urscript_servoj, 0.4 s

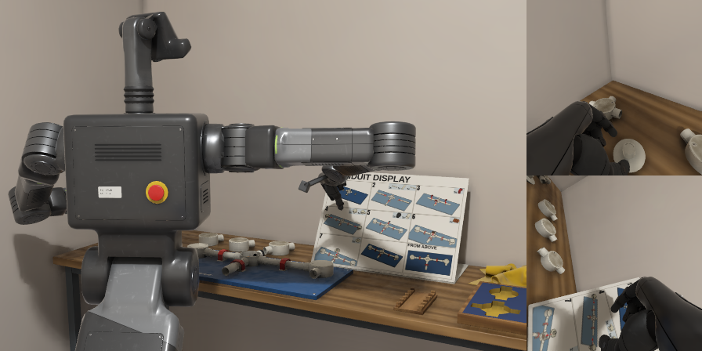R joints 82 105 -95 129 28 -24 33, 411 -439 204, 50 -27 -82, 83 42 36, 22, tips 15 21 124, 16 72 125, 7 44 74, -10 40 66, -21 39 59. L joints 53 33 -63 88 16 -57 103, 631 143 75, 36 -42 -83, -83 -54 -9, 22, tips 15 -21 125, 15 -73 125, 6 -43 74, -10 -40 66, -22 -39 60. Torso joints 297. Base. Camera -1348 -410 540, 98 10 -15, 10 -100 -1
servoj([1.4287, 1.8363, -1.6602, 2.2457, 0.4864, -0.4203, 0.5762]) # right
rq_move(197) # right
set_thumb([0.015, 0.021, 0.124]) # right
set_index([0.016, 0.072, 0.125]) # right
set_middle([0.007, 0.044, 0.074]) # right
set_ring([-0.010, 0.040, 0.066]) # right
set_little([-0.021, 0.039, 0.059]) # right
servoj([0.9250, 0.5823, -1.1072, 1.5346, 0.2711, -0.9984, 1.7919]) # left
rq_move(195) # left
set_thumb([0.015, -0.021, 0.125]) # left
set_index([0.015, -0.073, 0.125]) # left
set_middle([0.006, -0.043, 0.074]) # left
set_ring([-0.010, -0.040, 0.066]) # left
set_little([-0.022, -0.039, 0.060]) # left
set_torso([0.297])
set_base([0.000, 0.000, 0.0000])

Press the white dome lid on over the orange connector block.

servoj([1.4292, 1.8359, -1.6609, 2.2455, 0.4856, -0.4201, 0.5767]) # right
rq_move(196) # right
set_index([0.015, 0.072, 0.125]) # right
set_middle([0.006, 0.044, 0.074]) # right
servoj([0.9148, 0.5832, -1.0921, 1.5105, 0.2583, -0.9818, 1.8111]) # left
rq_move(196) # left
set_index([0.015, -0.072, 0.125]) # left
set_ring([-0.010, -0.041, 0.065]) # left
set_base([0.000, 0.000, 0.0002])
